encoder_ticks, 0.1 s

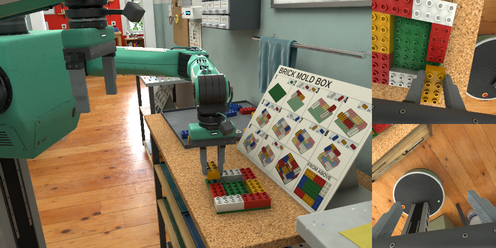R joints 127 58 -93 128 -57 100 -108, 382 -241 306, 0 0 -100, 0 -100 0, 110. L joints 84 14 -88 91 85 -91 5, 563 -31 58, -1 0 -100, -95 -30 1, 30. Torso joints 547. Base. Camera 649 -786 451, -18 92 -33, 98 18 -5
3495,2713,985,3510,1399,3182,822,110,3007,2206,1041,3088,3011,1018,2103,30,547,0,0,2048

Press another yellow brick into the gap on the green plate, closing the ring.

3495,2713,985,3510,1399,3182,823,110,2997,2201,1031,3082,2998,1023,2097,21,547,0,0,2048
